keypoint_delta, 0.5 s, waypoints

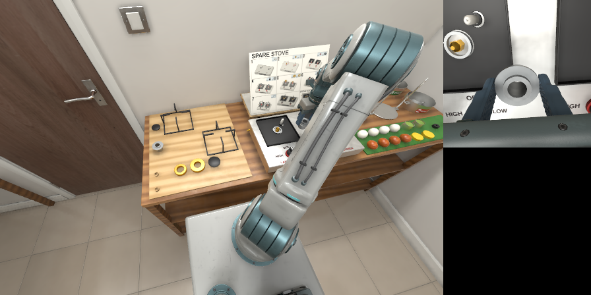R 377 570 556, -1 100 0, 98 1 22, 51. Base. Head -14 54. Camera 727, 0 81 58, 100 0 0

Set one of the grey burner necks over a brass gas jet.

R610498557512500504492499499 B500500500
